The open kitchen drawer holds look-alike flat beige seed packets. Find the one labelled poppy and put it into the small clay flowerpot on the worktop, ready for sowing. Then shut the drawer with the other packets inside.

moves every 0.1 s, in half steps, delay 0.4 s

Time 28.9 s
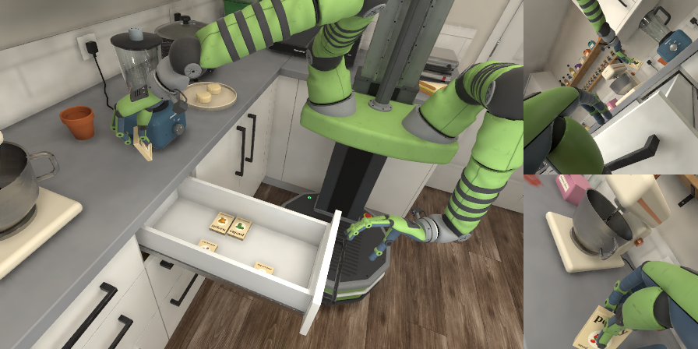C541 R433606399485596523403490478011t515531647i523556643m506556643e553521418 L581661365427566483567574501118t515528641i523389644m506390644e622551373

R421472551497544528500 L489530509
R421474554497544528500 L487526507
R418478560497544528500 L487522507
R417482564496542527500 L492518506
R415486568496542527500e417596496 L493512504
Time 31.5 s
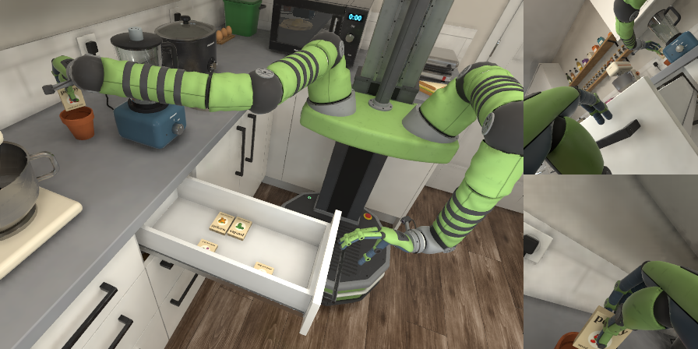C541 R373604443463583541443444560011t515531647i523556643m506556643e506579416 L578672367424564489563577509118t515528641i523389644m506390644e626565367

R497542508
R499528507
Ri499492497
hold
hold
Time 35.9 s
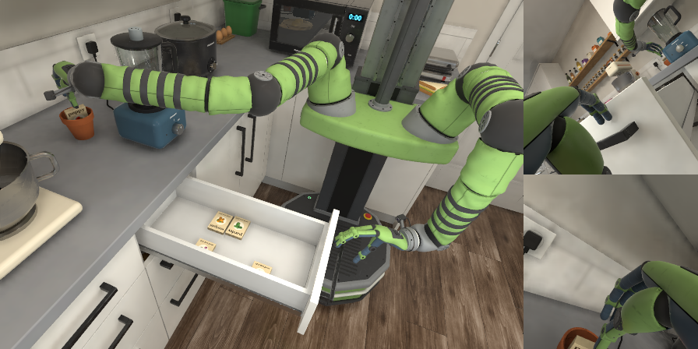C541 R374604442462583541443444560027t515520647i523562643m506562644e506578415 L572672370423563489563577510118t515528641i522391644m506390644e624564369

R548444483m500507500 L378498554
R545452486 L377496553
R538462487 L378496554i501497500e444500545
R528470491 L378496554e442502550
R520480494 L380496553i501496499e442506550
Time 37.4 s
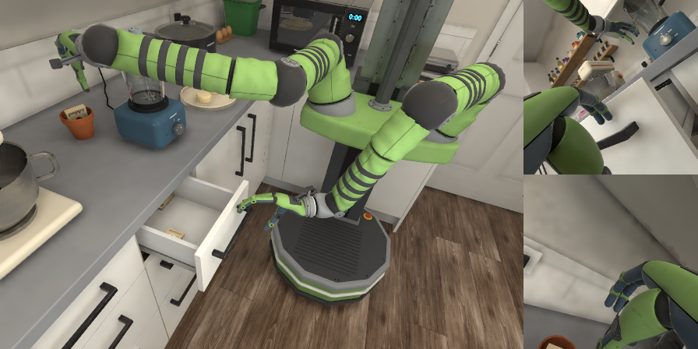C541 R387586437462583541443444560069t515500645i523583643m506583644e518569409 L506672396424564489563577510118t515528641i523391644m506390644e595568391

L387494551
L398494545i502495500
L412494540
L432496528
L451496521
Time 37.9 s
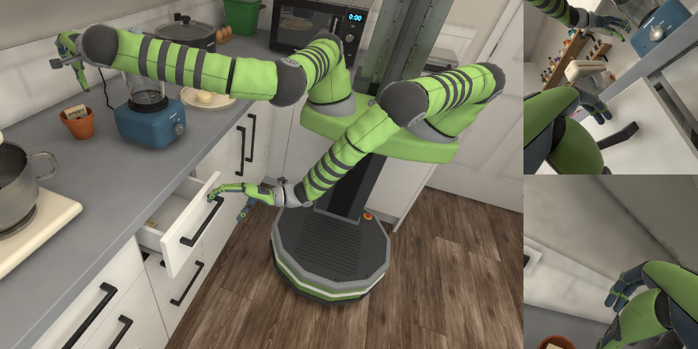C541 R386586437462583541443444560069t515500645i523583643m506583644e518569409 L483672405424564489563577510118t515528641i523390643m506390644e586573401

L470496513i501498499
hold
hold
L501498501i499502500
Li499503501
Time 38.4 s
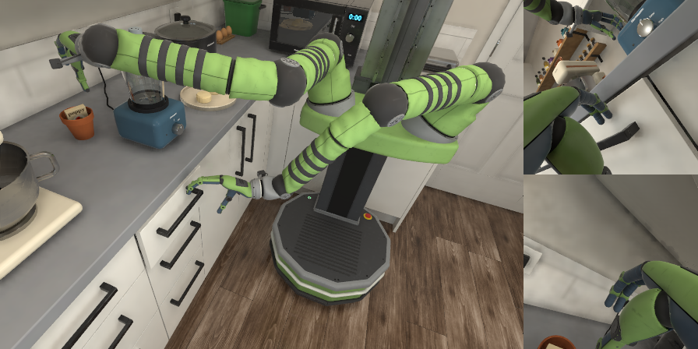C541 R386586437462583541443444560069t515500645i523583643m506583644e518569409 L468672411424564489563577510118t515528641i524388644m506390644e581578410

Li499503501
L508498500
L524492493
L548484483
L578474467
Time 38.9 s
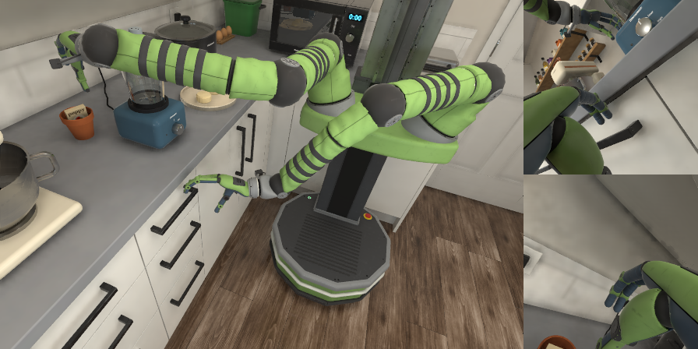C541 R387586437462583541443444560069t515500645i523583643m506583644e518569409 L467672411424564489563577509118t515528641i524389643m506390644e580579411

L602468457
L609468456
L603468462
L586474467
L566480476
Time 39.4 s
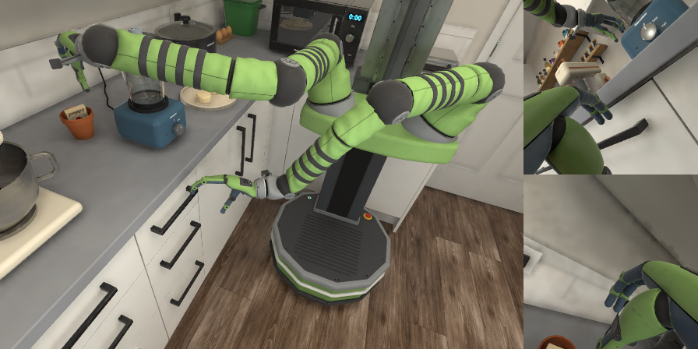C541 R386586437463583541443444560069t515500645i523583643m506583644e518569409 L474670409424564489563577509118t515528641i524390644m506390644e582576408

L542486486
hold
L511496497
hold
hold
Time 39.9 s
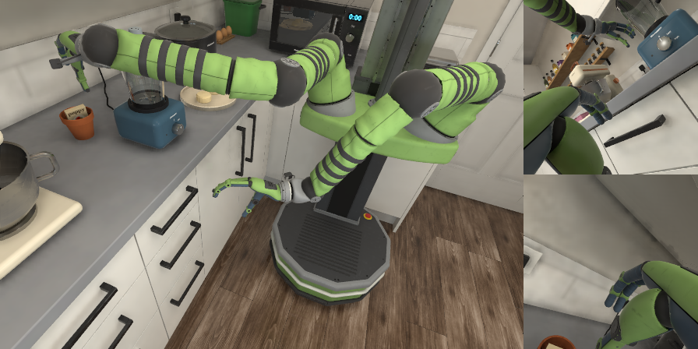C541 R387586437463583541443444560069t515500645i523583643m506583644e518569409 L491665402424564489563577509118t515528641i524390644m506390644e589565398

hold
hold
hold
hold
hold
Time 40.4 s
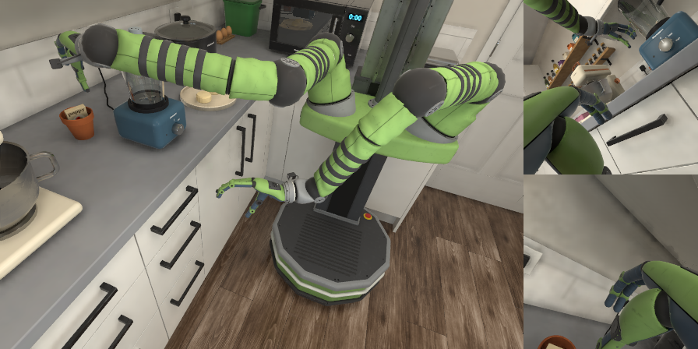C541 R386586437463583541443444560069t515500645i523583643m506583644e518569409 L493664401424564489563577509118t515528641i524390644m506390644e590564397

L501498501
hold
hold
hold
hold
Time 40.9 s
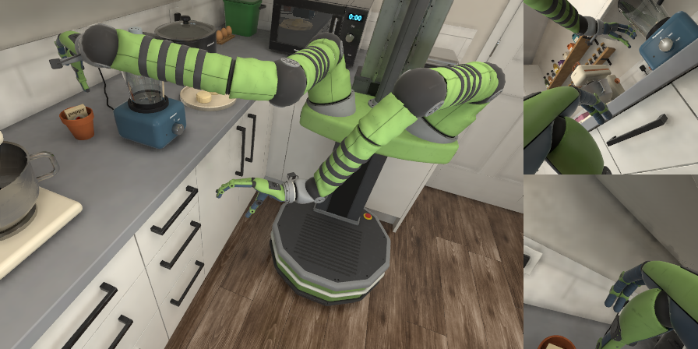C541 R387586437462583541443444560069t515500645i523583643m506583644e518569409 L493664401424564489563577509118t515528641i524390644m506390644e590564397

hold
hold
hold
hold
hold
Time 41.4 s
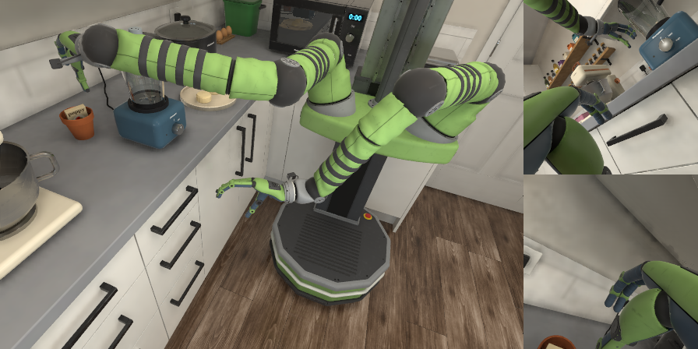C541 R387586437463583541443444560069t515500645i523583643m506583644e518569409 L493664401424564489563577509118t515528641i524390644m506390644e590564397

done
